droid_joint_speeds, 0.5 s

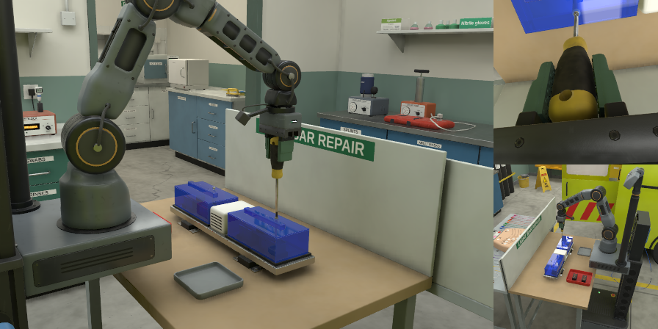R joints 10 18 106 0 56 168, 483 -74 266, 0 0 -100, -3 100 0, 33. Torso joints 581. Base. Camera -241 -951 513, 57 79 -23, 81 -58 2

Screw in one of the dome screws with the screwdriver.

[0.00, 0.00, -0.01, 0.01, 0.00, -1.89, 0.83, 0.000, 0.000, 0.000, 0.000]
